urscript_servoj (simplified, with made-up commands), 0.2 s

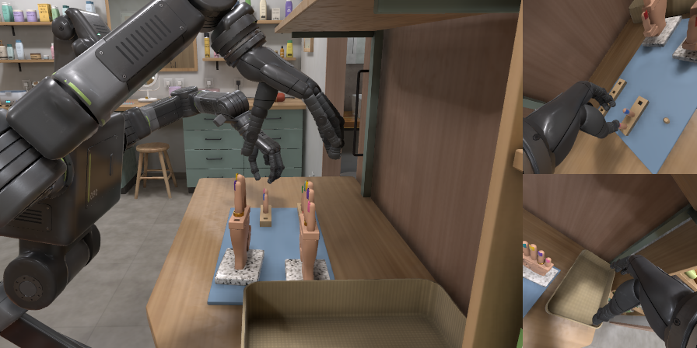R joints 126 57 -76 91 -95 95 -146, 529 -296 344, 1 -1 -100, 100 -1 1, 96, tips 15 -12 123, 21 106 124, 4 106 125, -13 107 122, -28 104 102. L joints 123 65 -104 122 81 -61 35, 475 239 129, 1 0 -100, -90 44 -1, 27, tips 15 -25 124, 24 -68 126, 6 -68 125, -10 -40 66, -21 -39 59. Torso joints 184. Camera 513 -839 475, -4 95 -30, 100 4 -1
right: servoj([2.2011, 0.9922, -1.3229, 1.5859, -1.6641, 1.6608, -2.5516])
right: rq_move(0)
right: set_thumb([0.015, -0.012, 0.123])
right: set_index([0.021, 0.106, 0.124])
right: set_middle([0.004, 0.106, 0.125])
right: set_ring([-0.013, 0.107, 0.122])
right: set_little([-0.028, 0.104, 0.102])
left: servoj([2.1501, 1.1423, -1.8071, 2.1355, 1.4191, -1.0603, 0.6101])
left: rq_move(182)
left: set_thumb([0.015, -0.025, 0.124])
left: set_index([0.024, -0.068, 0.126])
left: set_middle([0.006, -0.068, 0.125])
left: set_ring([-0.010, -0.040, 0.066])
left: set_little([-0.021, -0.039, 0.059])
set_torso([0.184])

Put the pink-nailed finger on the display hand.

right: servoj([2.2003, 0.9929, -1.3233, 1.5852, -1.6645, 1.6599, -2.5529])
left: servoj([2.1044, 1.2022, -1.8179, 2.1038, 1.4399, -1.0096, 0.4643])
left: rq_move(183)
left: set_middle([0.006, -0.067, 0.125])
left: set_little([-0.022, -0.039, 0.059])
